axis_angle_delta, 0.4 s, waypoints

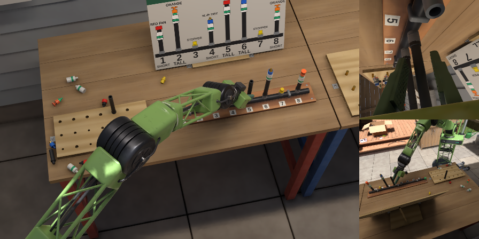R 1205 -400 78, 65 -30 -70, 42 91 0, 34. Base. Camera 136 -607 1736, 45 21 -87, 40 -92 -1

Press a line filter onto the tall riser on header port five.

position: -3.1 7.7 2.1; rotation: 0.77 0.22 -0.60 11.2; gripper: 3.7
